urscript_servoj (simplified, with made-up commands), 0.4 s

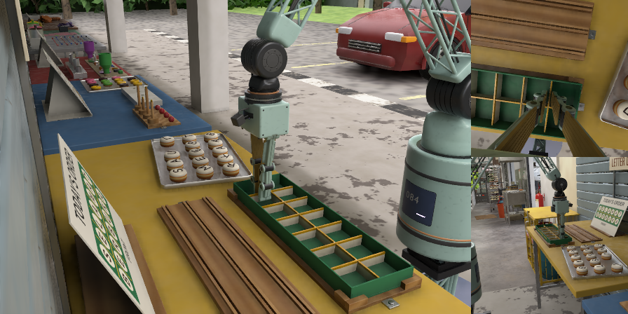R joints 1 32 116 0 32 -1, 699 -6 35, 0 0 -100, 0 -100 0, 15. Torso joints 24. Camera 1198 912 532, -39 -85 -36, -91 42 -1
servoj([0.0105, 0.5612, 2.0268, 0.0041, 0.5542, -0.0151])
rq_move(233)
set_torso([0.024])

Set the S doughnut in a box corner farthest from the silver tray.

servoj([0.0103, 0.5632, 2.0287, 0.0037, 0.5490, -0.0148])
rq_move(226)
